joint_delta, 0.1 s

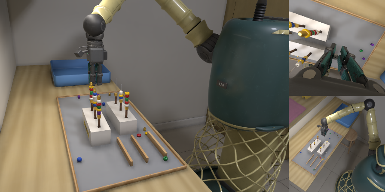R joints 143 33 28 107 -51 -60 45, 715 -243 168, 0 -1 -100, -11 -99 1, 17. Torso joints 538. Camera 1023 678 499, -48 -79 -38, -87 50 6

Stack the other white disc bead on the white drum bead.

R520477526519527490530483
